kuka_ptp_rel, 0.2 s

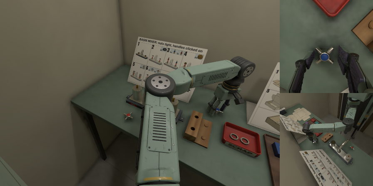R joints -33 98 90 75 82 92 95, 834 -54 25, 0 0 -100, -68 73 0, 58. Torso joints 583. Base. Head 31 40. Camera 229 44 523, 66 40 -64, 52 -86 0

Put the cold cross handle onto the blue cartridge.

PTP_REL {A1 0.03, A2 -0.03, A3 0.05, A4 -0.03, A5 0.00, A6 -0.01, A7 0.03}
GRIP(22.2)
